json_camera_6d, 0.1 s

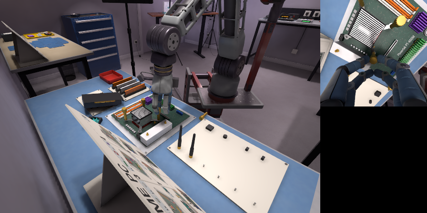R 9 10 603, 0 81 58, 22 -57 79, 15, tips 18 -16 147, 18 15 147, -18 7 143, -18 -7 143. Base. Camera 439, -1 -81 -59
{"arm": {"position": [0.009, 0.010, 0.603], "rotation": [-0.976, -0.129, 0.177, 0.219, -0.568, 0.793], "gripper": 0.015, "thumb": [0.018, -0.016, 0.147], "index": [0.018, 0.015, 0.147], "middle": [-0.018, 0.007, 0.143], "ring": [-0.018, -0.007, 0.143]}, "base": [0.000, 0.000, 0.000]}

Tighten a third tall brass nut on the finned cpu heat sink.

{"arm": {"position": [0.010, 0.005, 0.610], "rotation": [-0.964, 0.160, -0.211, -0.265, -0.563, 0.783], "gripper": 0.015, "thumb": [0.018, -0.017, 0.147], "index": [0.018, 0.015, 0.147], "middle": [-0.018, 0.008, 0.143], "ring": [-0.018, -0.008, 0.143]}, "base": [0.000, 0.000, 0.000]}
